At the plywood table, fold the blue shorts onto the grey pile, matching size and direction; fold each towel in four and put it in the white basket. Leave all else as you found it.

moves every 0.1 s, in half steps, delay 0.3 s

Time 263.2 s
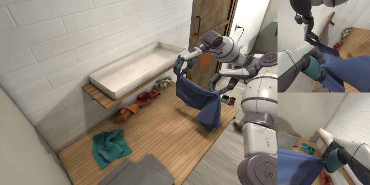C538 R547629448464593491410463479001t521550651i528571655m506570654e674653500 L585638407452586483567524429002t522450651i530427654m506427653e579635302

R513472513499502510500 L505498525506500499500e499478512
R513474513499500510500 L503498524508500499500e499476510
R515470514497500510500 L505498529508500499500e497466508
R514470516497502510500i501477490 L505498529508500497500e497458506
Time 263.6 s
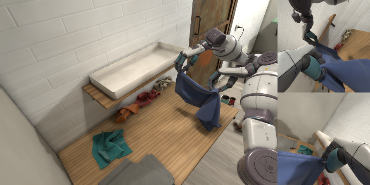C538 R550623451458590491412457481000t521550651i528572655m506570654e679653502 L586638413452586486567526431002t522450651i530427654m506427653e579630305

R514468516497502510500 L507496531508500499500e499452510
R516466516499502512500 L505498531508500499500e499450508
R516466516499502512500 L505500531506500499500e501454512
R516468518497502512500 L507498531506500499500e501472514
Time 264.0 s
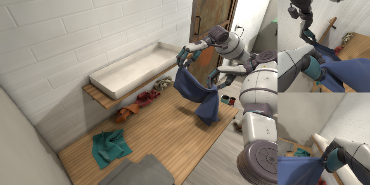C538 R552618453452587490415451482000t521550651i529571655m506570654e682652503 L587638418452587490568529432002t522450651i530427654m506427653e578624306

R518470520497502512500 L509498531506500499500e504492523
R522474520499502510500 L507502533506500499500e505506527
R524476521499500510500 L507502533506500499500e505508527
R526478521497500508500 L507502531506500499500e504508523
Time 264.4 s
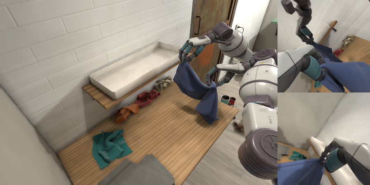C538 R555611456445583489419444484000t522551651i533571655m506569654e687651505 L588638424453588494568532434002t522450651i530427654m506427653e578615309

R524478521497502508500 L507500529506500499500e505506525
R524476521499502508500 L505500529506498499500e504504521
R522480520499502508500 L507500529506500501500
R522480520499502508500 L505500527506500501500
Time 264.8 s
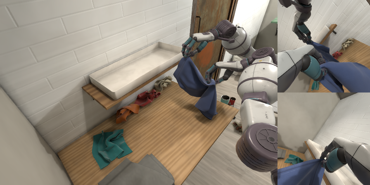C538 R559605461439579489423438485000t522551651i533571655m506569654e694650507 L589638432454589497568534435002t522450651i530427654m506427653e579617314

R520482516497500508500 L505502525
R520480516497500508500 L505502525504500498500
R520482518499502508500 L505502525506500499500
R518482516499502506500 L504500523
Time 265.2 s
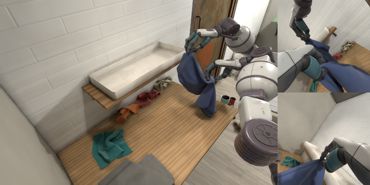C538 R564601465435575489426434487000t522551651i533571655m506568654e701648509 L591638438454589500569536437002t522450651i530427654m506427653e580617319

R511488509500500504500 L505500515
hold
R500500500i496479491
hold
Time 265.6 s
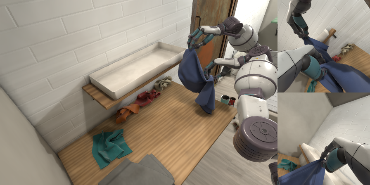C538 R568597468431571489430430488000t522551651i533570655m506568653e708647510 L591639443455589503569537438002t522450651i530427654m506427653e581619323

R500498500
Rm501491496
hold
hold
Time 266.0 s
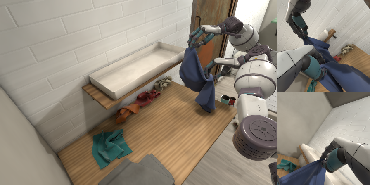C538 R568597469430571489430429488000t520551651i530571655m506568653e708647510 L592639444454589503569538438002t522450651i530427654m506427653e582619324

Ri499478490
hold
hold
hold
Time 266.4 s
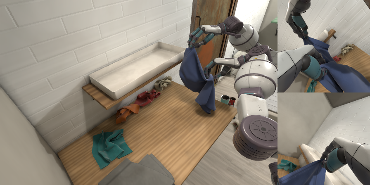C538 R568597469430571489430429488000t520551651i530571655m506568654e708647510 L592639444454589503569538438002t522450651i530427654m506427653e582619324

hold
hold
hold
hold
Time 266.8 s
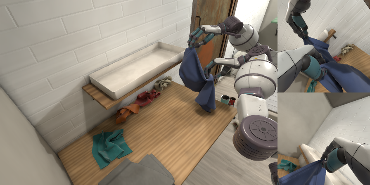C538 R568597469430571489430429488000t520551651i529571655m506568654e708647510 L592639444454589503569538438002t522450651i530427654m506427653e582619324

R493514491500498498500 L493516489500496498500
R486532480502496496500 L484534478500494496500e496518481
R479542474502494496500 L479544472501492494500e493524471
R479538474502492496500 L479540472503492494500e495526473
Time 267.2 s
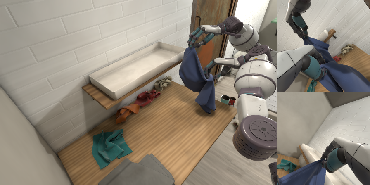C538 R568597469430571489430429488000t520551651i529571655m506568654e708647510 L592639444454589503569538438002t522450651i530427654m506427653e582619324

R480538476502492496500 L481540472501492494500e493528469
R482536476502492496500 L483540474501494494500
R479534472502494496500 L481536474500494496500
R473530469503496494500 L481532474500496496500
